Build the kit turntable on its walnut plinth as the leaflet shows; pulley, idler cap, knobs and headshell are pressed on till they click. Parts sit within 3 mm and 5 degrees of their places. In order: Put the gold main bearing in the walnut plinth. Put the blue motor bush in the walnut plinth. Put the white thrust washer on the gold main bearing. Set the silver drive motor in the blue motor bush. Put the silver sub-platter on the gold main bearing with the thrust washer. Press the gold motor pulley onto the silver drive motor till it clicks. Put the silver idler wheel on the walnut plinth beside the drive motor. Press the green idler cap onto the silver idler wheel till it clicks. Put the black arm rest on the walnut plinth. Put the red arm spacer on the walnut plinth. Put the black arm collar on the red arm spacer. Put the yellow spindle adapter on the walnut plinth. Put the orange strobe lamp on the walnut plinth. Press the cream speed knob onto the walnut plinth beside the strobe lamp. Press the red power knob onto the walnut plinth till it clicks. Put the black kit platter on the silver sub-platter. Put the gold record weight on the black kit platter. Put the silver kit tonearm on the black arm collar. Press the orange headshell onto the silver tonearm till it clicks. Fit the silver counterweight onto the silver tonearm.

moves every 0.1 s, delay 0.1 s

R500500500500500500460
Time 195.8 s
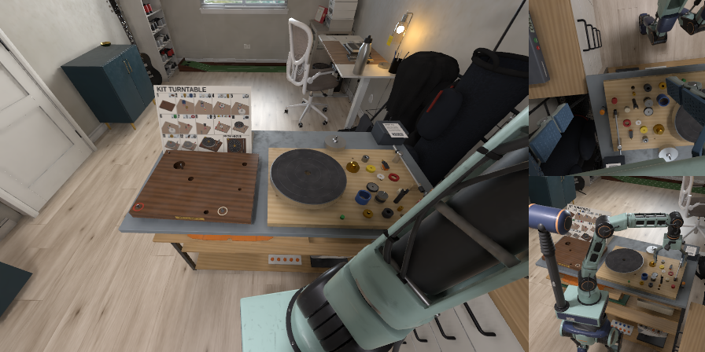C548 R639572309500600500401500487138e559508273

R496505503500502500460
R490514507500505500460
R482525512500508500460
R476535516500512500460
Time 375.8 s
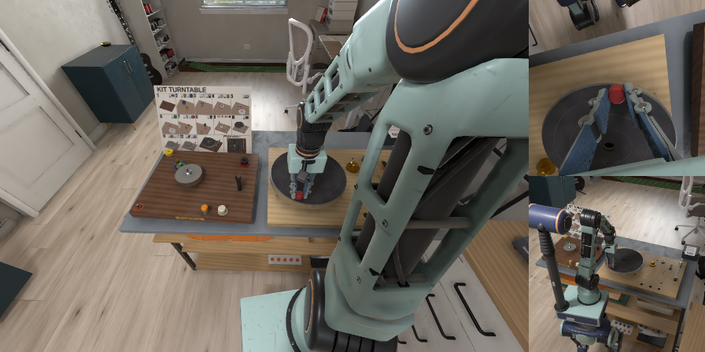C548 R529634348501600501400502498025e535506282

R438498499500491502500
R438498499500491502500
R439499499500490501500
R438499499500490501500e488507518
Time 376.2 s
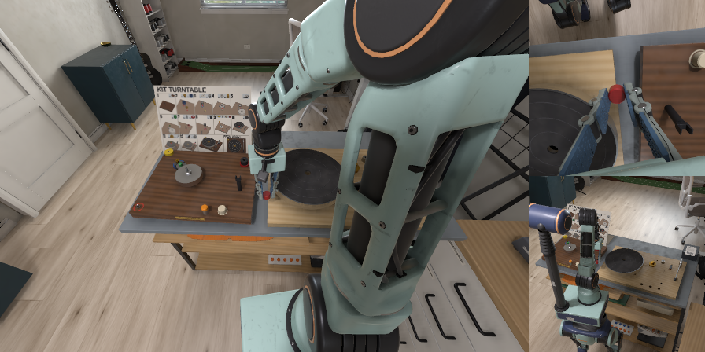C548 R502633347501600500401501484025e530508286

R438498499500490501500
R438498498500490501500
R437499498500490501500
R438499499500491501500
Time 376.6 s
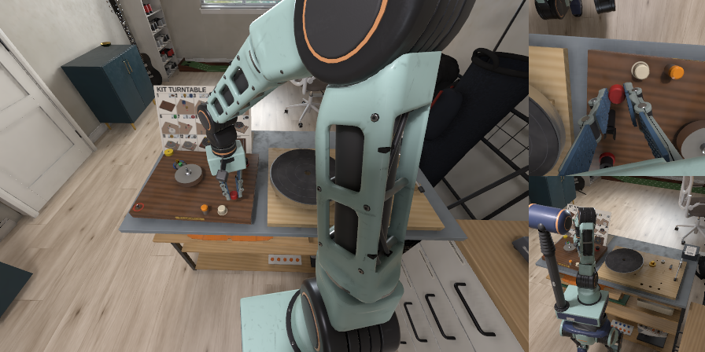C548 R474632346501600500405501469025e523511294

R438498499500491501500
R438498499501490501500
R439499498501490501500
R439499498500490501500
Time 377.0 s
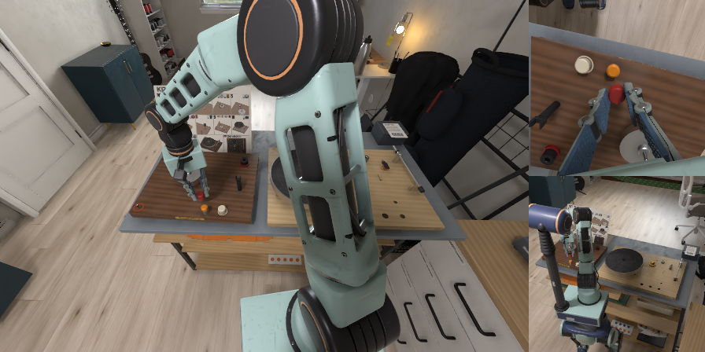C548 R447632345501600500410501455025e510519303

R437498499500490501500
R437499499501490501500
R438500498501490501500
R439501498501491501500
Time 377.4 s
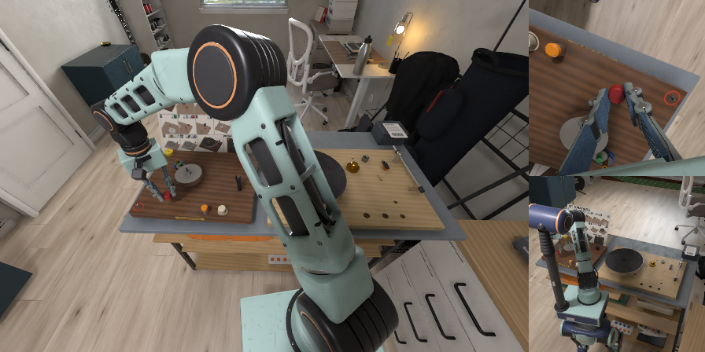C548 R420631344501600500418500443025e494530309

R446507499501492501500
R455514499500493501500
R472518500500495501500
R487517501
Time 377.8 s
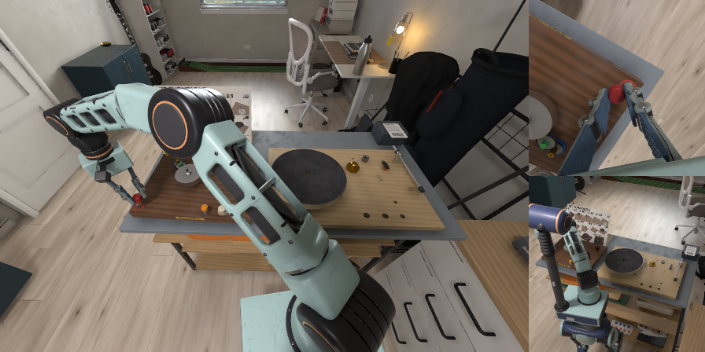C548 R397634343501600499426500433025e476547311

R496510501
hold
hold
hold
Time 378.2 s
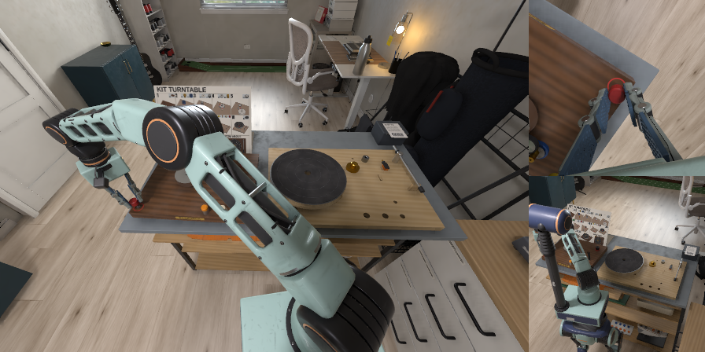C548 R393639343500600500427500431025e473551311

hold
hold
R500502500
R500505500
R500506500e502503504
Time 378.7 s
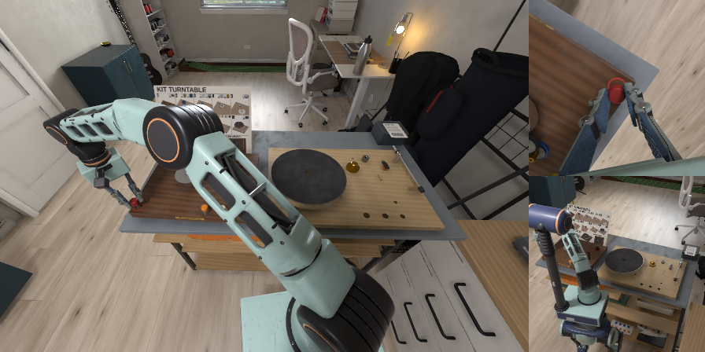C548 R393639343500600500427500432025e473551311

R500506500
R500506500
R499506499
R500505499
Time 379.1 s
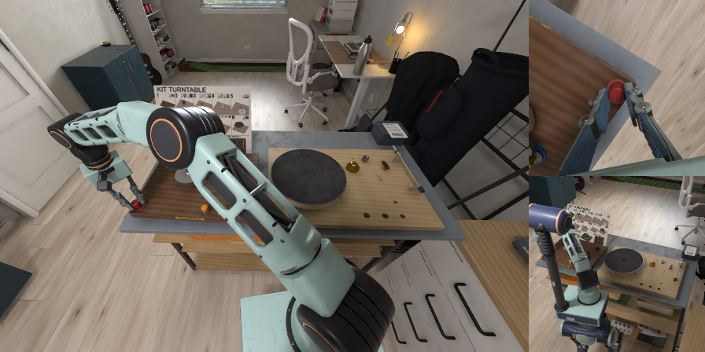C548 R393642343500600500427500432025e473553312

R500507500
R500506500
R500506500
R500505500
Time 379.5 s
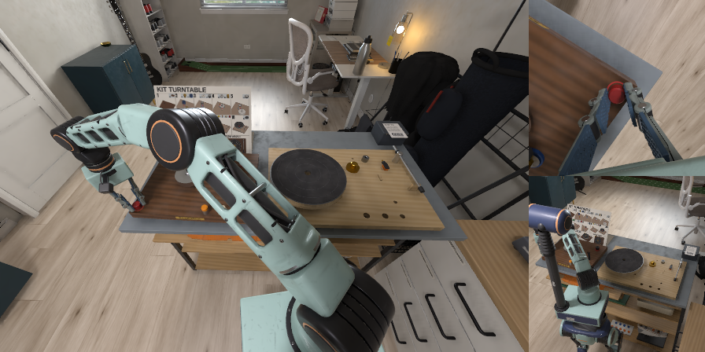C548 R393644343500600500427500432025e473553313

R500505500500500501500
hold
hold
R500503500
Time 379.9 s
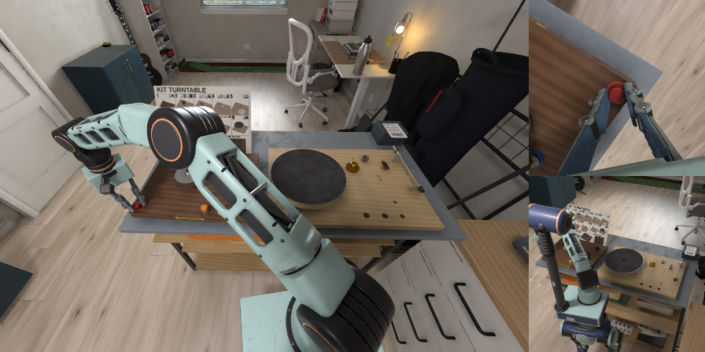C548 R393644343499600500427500431025e473553313

R500501500500500499514
R501500499500500499509
hold
R500499500
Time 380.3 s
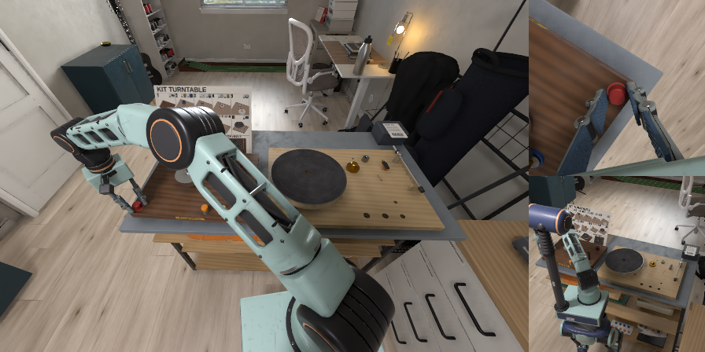C548 R394644343500600500427500431034e473553312

R499498500
R499490500500500501500
R500481500
R503477501
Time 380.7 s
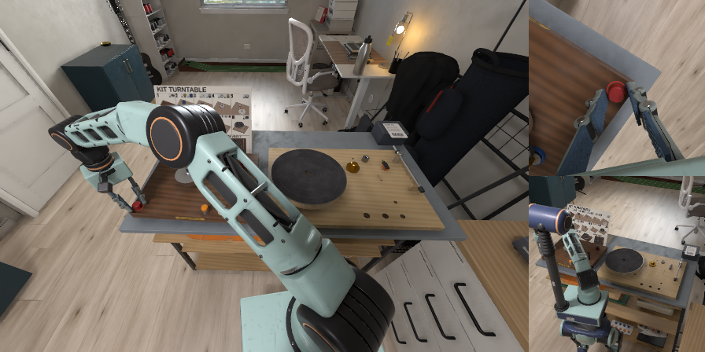C548 R394641343499600500427500432034e474552312

R506480503500501500540
R516486509500502500540
R529491515500504500540
R542495521500506500540
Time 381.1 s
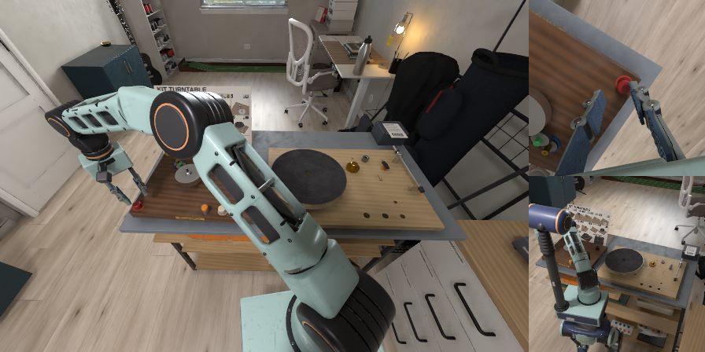C548 R399634346499600501426500433047e478546312

R551497525499508500540
R555499527499508499534
R556500528500508499500
R556500528500508500500
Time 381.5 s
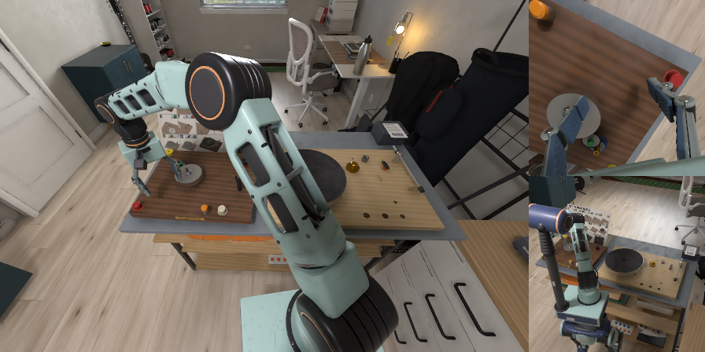C548 R424633358499600501418500443101e496534315

R556500528499508500500e534487507
R555500528499508499500e531491506
R555500528500509499500e529492504
R555500527500509499500
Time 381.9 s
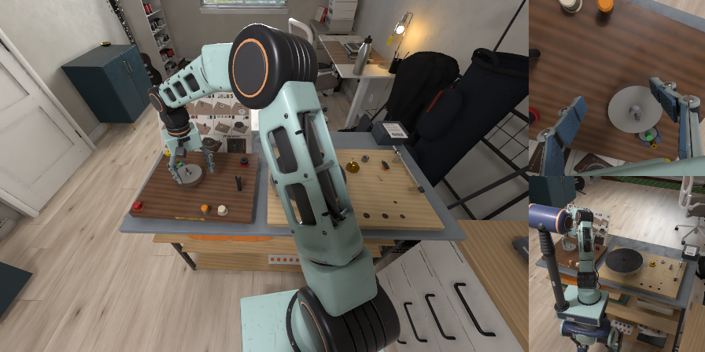C548 R445633369499600500412499452101e507530317

R555499528500508499500
R556500529500508499500
R555500528500508500500
R556500528500508500500
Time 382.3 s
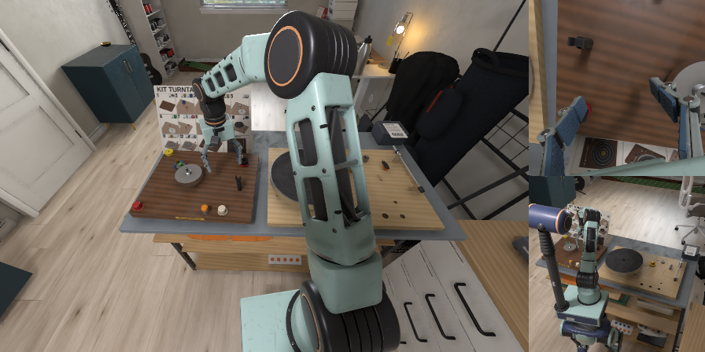C548 R469633381499600501407500464101e518527318

R555500527500508499500
R555500527500508499500
R555500528500508500500
R557500529500509500500
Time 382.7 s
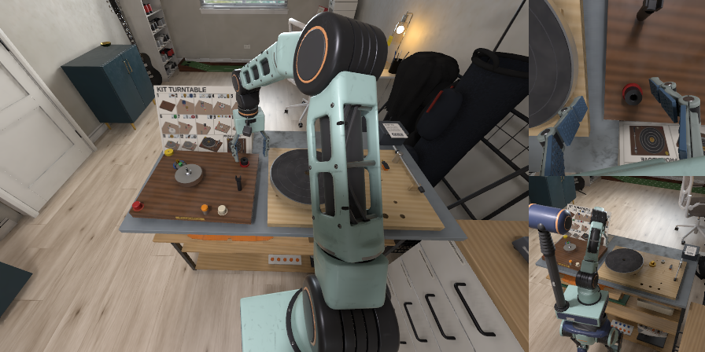C548 R493632393499600500403499475101e528528320

R556501529500509499500
R555501528500508499500
R555500528500508499500e523515513
R556500528501508500500e523517513
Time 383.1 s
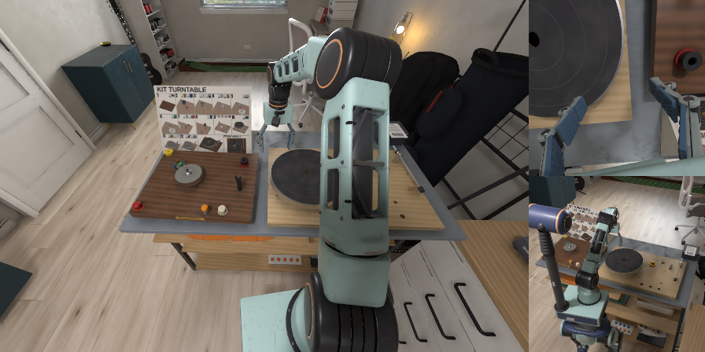C548 R518633406500600500401500488101e537532325

R555501527501508500500e520520514
R550505525500508499500
R543509522500507499500
R529513515
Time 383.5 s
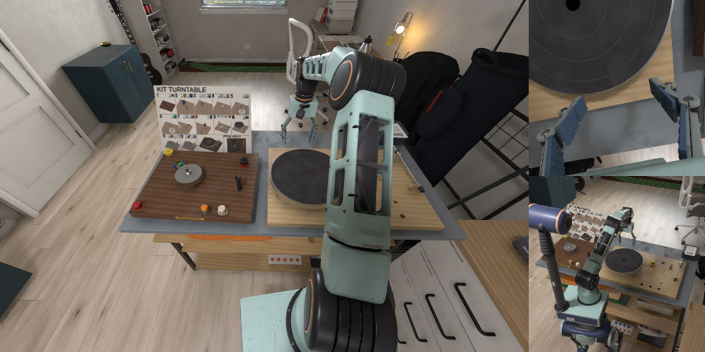C548 R540634417500600500400500500101e546541331

R515513508501502499500
R506508503
hold
hold
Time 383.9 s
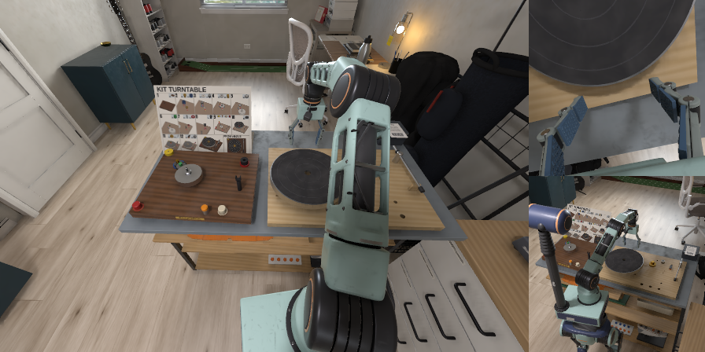C548 R547638420500600500400500503101e548548335

hold
R500510500
R500520500
R500526499
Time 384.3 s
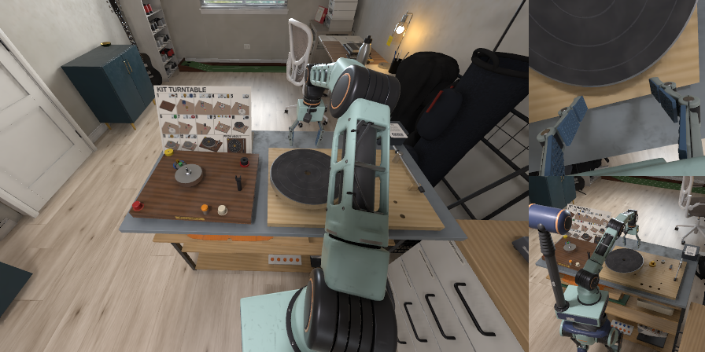C548 R547641420500600500400500503101e548548335

R500524499
R500516495
R499507491
R500501489
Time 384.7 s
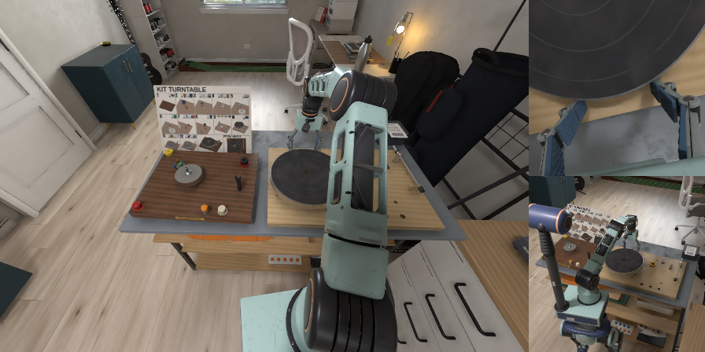C548 R547649419500600500400500503101e549550336

R500500488
R500500485
R500499486
R500499486
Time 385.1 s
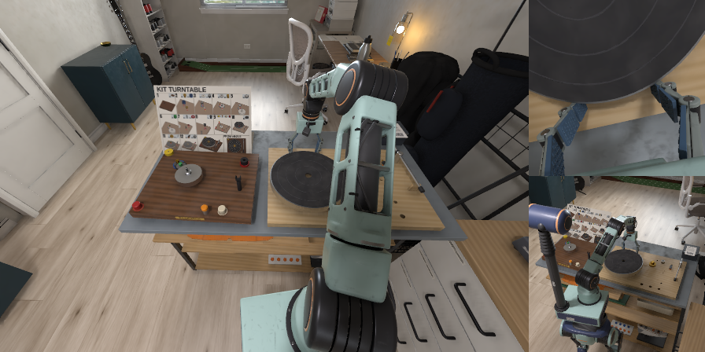C548 R547649414501600501400500503101e549545333

R499500487
R499499487
R499499487
R500499487
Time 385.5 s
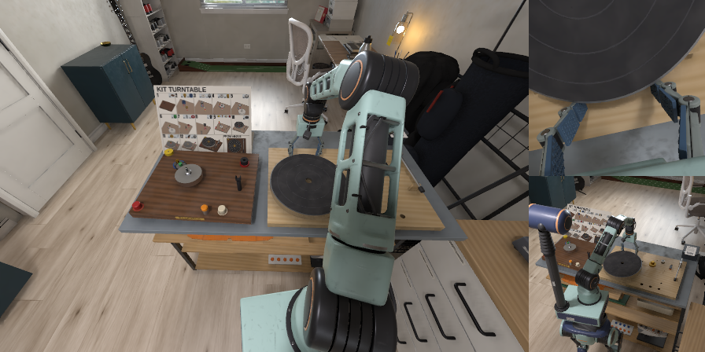C548 R546649408501600501400501503101e550540329

R500498487
R500498487
R500498487
R499499487
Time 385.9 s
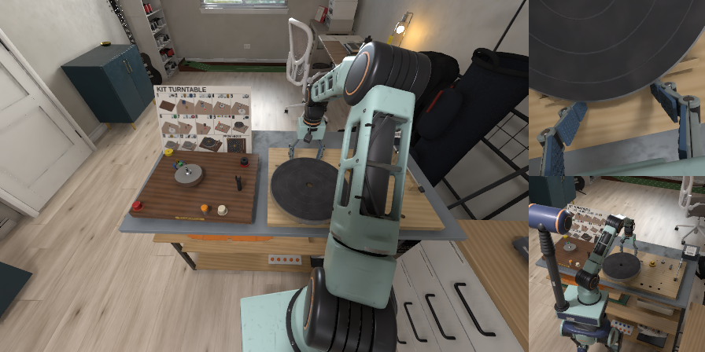C548 R546649404501600501400501503101e550537327

R499499487
R499499487
R500499487
R500498488
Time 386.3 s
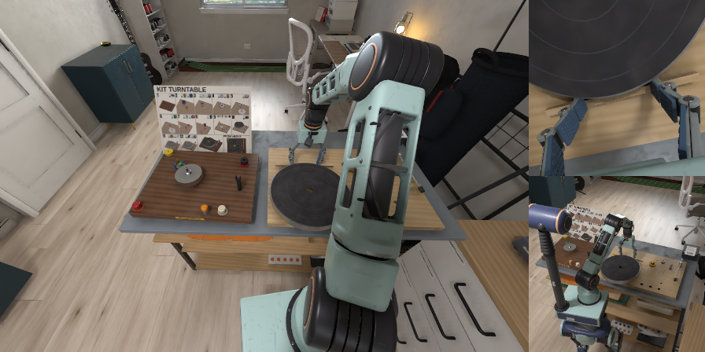C548 R546649399501600501400500503101e550533324

R500499486
R500499486
R500499487
R499499486
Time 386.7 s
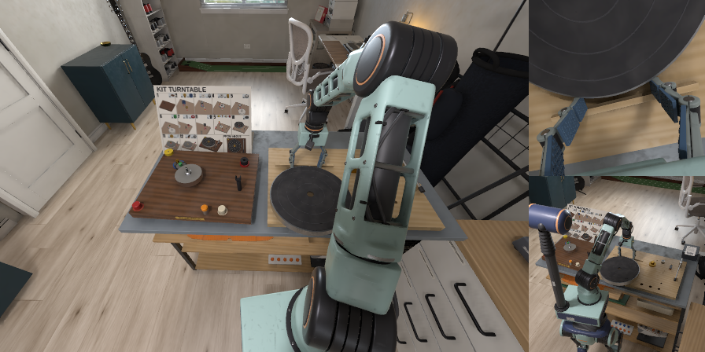C548 R546648394500600501400500503101e550530320

R499499485
R500500485e504494492
R500500485
R500500485
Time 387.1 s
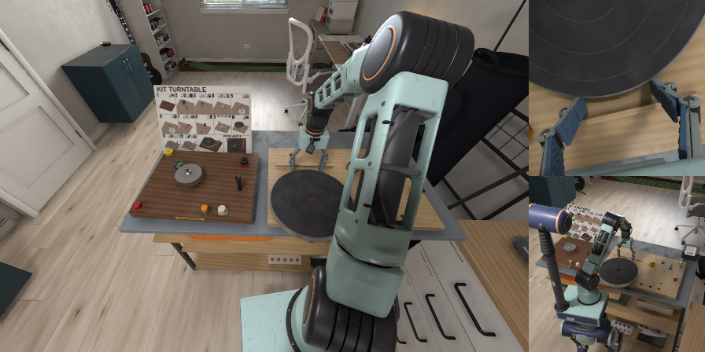C548 R546648389501600501400500503101e550527317

R499500486
R499499486
R500498487
R500491495
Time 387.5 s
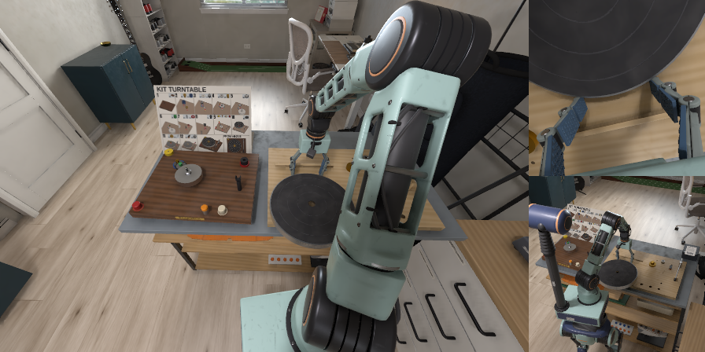C548 R546648384501600501400501503101e550524314

R500482502500500501460
R500468504500500501460
R500459501499500500460
R500455493499500500460
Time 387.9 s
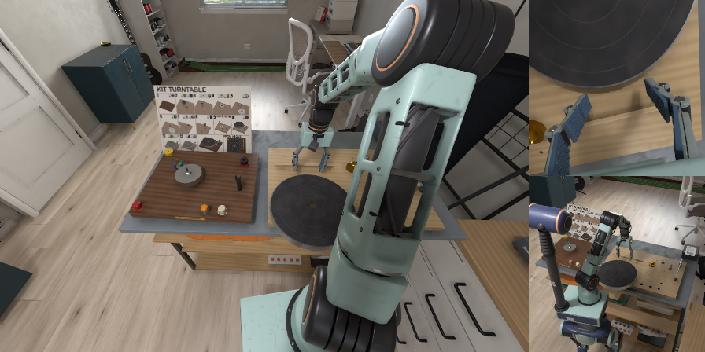C548 R546638384500600501400500503082e550521310

R500457487
R500467486500500500500
R499478490
R500490496
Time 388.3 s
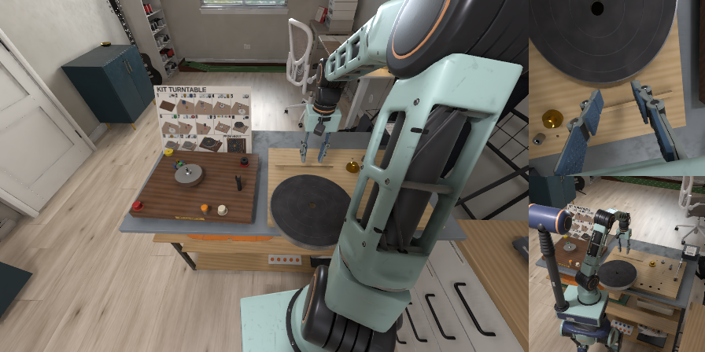C548 R546621379500600501400500503048e547514300

R500497499
hold
hold
B499501500
B497503500
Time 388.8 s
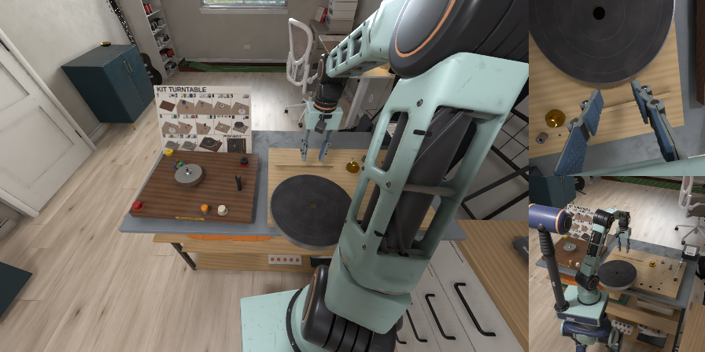C548 R546620378500600501400500503048e547513298

B493507500
B488511500
B484514500
B481517500
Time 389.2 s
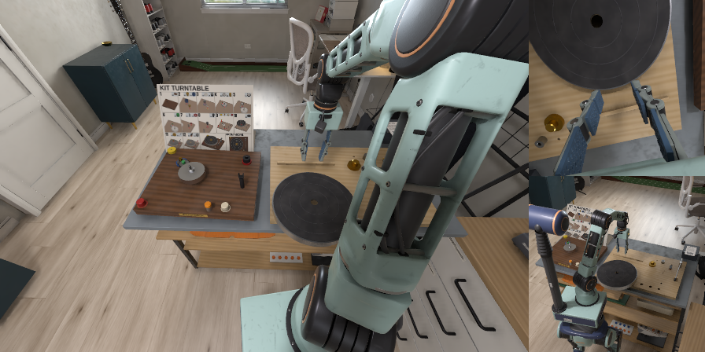C548 R546620378500600500400500503048e547513299

B478521500
B475524500
B472527500
B468529500
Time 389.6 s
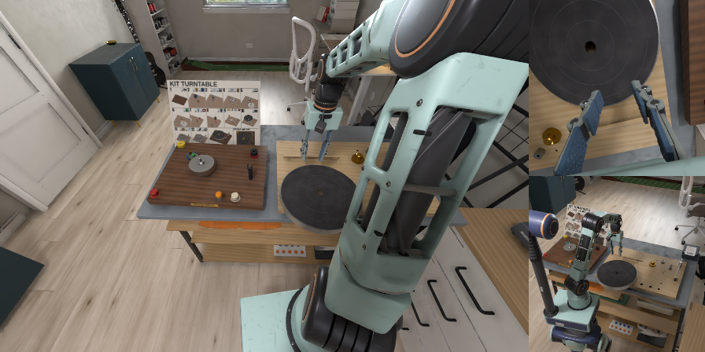C548 R546620378500600501400500503048e548513300

B466531500
B464533500
B463535499
B461537499
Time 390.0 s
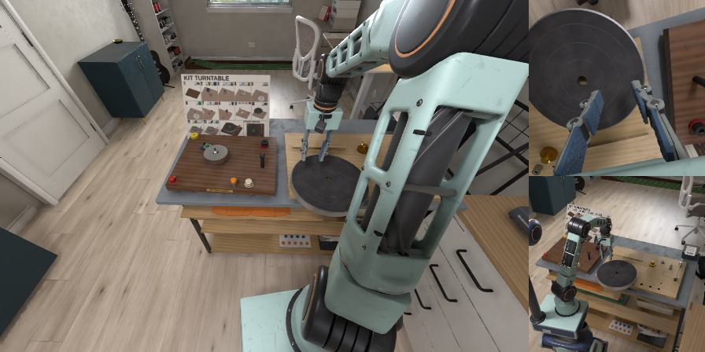C548 R546620378500600501400500503048e548513300

B459538500
B458538500
B459538500
B459539500
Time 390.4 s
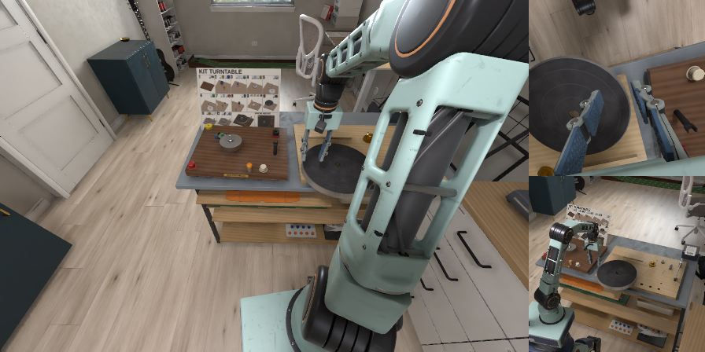C548 R546620378500600501400500503048e548513300

B459539500
B459538500
B460536500
B462535500
